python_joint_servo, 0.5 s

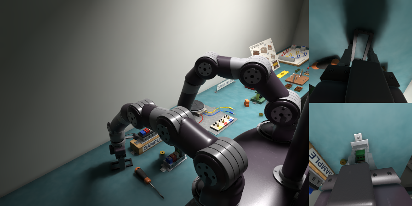R joints -18 44 35 85 3 16 105, 422 -70 47, 0 1 -100, -100 0 0, 27. L joints -1 79 11 46 0 45 65, 589 177 18, 0 -1 -100, 90 -44 0, 48. Torso joints 807. Base. Camera -140 566 817, 66 -56 -50, -66 -75 -4
right.servo_j([-0.307, 0.774, 0.604, 1.486, 0.051, 0.279, 1.825])
right.gripper.move(0.027)
left.servo_j([-0.021, 1.372, 0.188, 0.803, 0.008, 0.780, 1.132])
left.gripper.move(0.048)
torso.move(0.807)
base.move(0.000, 0.000, 0.000)

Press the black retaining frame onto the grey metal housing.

right.servo_j([-0.308, 0.773, 0.602, 1.485, 0.051, 0.284, 1.825])
right.gripper.move(0.000)
left.servo_j([-0.020, 1.370, 0.187, 0.803, 0.008, 0.781, 1.131])
left.gripper.move(0.038)
torso.move(0.806)
